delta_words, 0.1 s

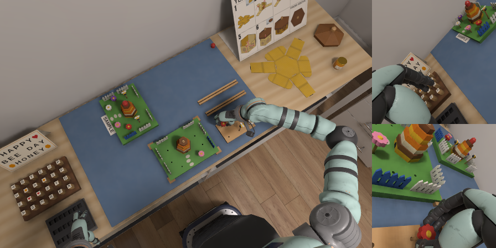R 158 1034 354, 0 100 0, -97 0 23, 19, tips 13 21 104, 20 53 105, 5 54 105. L -292 847 -46, 0 100 0, 53 0 -85, 81, tips 13 10 103, 18 -89 104, 3 -89 105. Base. Camera 1098, 0 95 32, 100 0 0

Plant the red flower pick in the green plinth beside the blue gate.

R left 5 up 32 near 5 close 15t500505499i499498500m500497499 L right 0
